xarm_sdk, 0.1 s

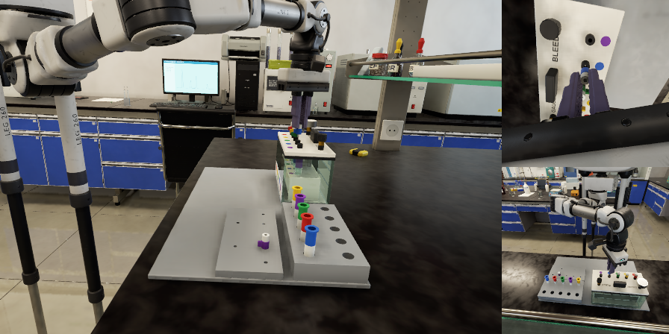R 733 233 190, -1 1 -100, -77 -64 0, 10. Base. Camera 845 -494 302, -29 91 -30, 95 31 4
arm.set_servo_cartesian([732.9, 233.0, 189.9, 179.9, 0.5, -50.2])
arm.set_gripper_position(78)
base.move(0.0, 0.0, 0.0)

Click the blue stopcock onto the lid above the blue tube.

arm.set_servo_cartesian([732.9, 233.0, 183.9, 180.0, 0.5, -50.2])
arm.set_gripper_position(0)
